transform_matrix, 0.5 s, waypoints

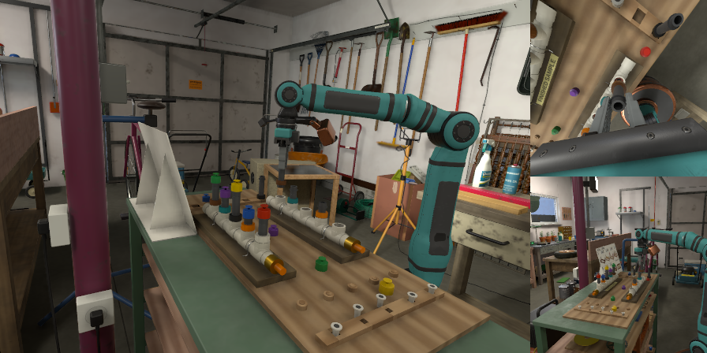R 503 -282 190, 0 0 -100, -75 -66 0, 25. Camera 1126 525 376, -55 -80 -22, -83 55 6
matrix: 0.664 -0.748 0.005 0.503 -0.748 -0.664 -0.001 -0.282 0.004 -0.003 -1.000 0.190; gripper: 0.025

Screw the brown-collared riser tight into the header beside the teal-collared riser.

matrix: 0.663 -0.748 0.004 0.502 -0.748 -0.663 0.000 -0.281 0.003 -0.003 -1.000 0.175; gripper: 0.000
